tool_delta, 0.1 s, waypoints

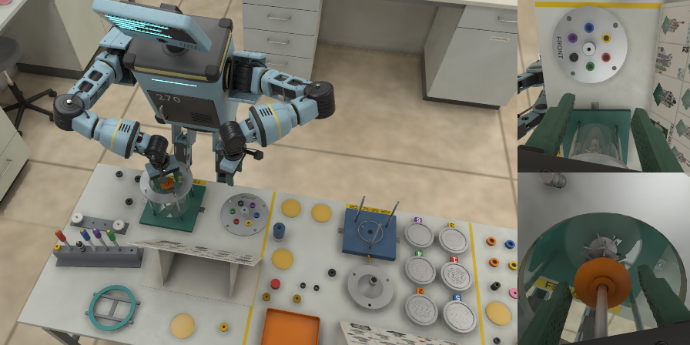R -352 1371 951, 0 100 1, -90 0 -43, 66. L -82 1222 876, -1 100 0, -40 -1 -92, 56. Base. Camera 1539, 0 81 59, 100 0 0

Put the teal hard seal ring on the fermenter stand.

R500500500500501499500 L499500500499500500500 B500501500
